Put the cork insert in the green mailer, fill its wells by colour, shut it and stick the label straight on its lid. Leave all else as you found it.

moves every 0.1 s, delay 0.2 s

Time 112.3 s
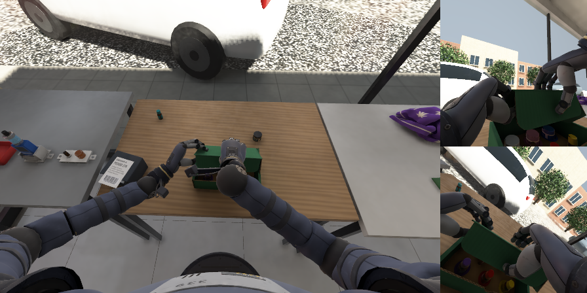C554 R504641338502596529509471595051t514513624i521578625m504579625r488580622l472581609e565630260 L483643345587536532496572431003t516461623i521444625m504443624r488442622l473443609e389612264 E500554

R500503499501500500500 L500506499500501502500t500501500i500500499m500499500r500499500l500499500
R500503497504500500500 L499506497500498502500t500501500i500500499m500499500r500498500l500498500
R499503496505500500500 L498507496500498502500t500504500i500497500m500497500r500496499l500495500
R499504497506500499500t502505501 L495507497500498503500t499513500i500489500m500490500r500491499l500488500
R499505498506500499500 L490507498500497503500t500515500i499488500m500488500l499487500
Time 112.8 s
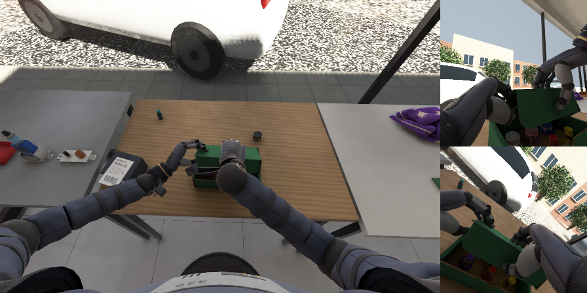C554 R504642337502597526509474596050t514514624i521578625m504579625r488580622l472581609e565630260 L483645345588539528490572432010t516465623i522440625m505439624r488439622l473441609e388610267 E500554

R499506497506500500500 L487507499500496503500t500514500i499490500m499488500r500490499
R499506496507500500500t502504500 L487505499500496503500t500506501i499497501m499497501r500495500
R500506495507500500500 L488504499500496504500t500498501i500499501m499499501r500498500
R500507495507500499500 L488504499500495505500t500489499i500503500m500503500r500502501
R499507496507500499500 L488504499501495505500t500497500i500502500m500503500
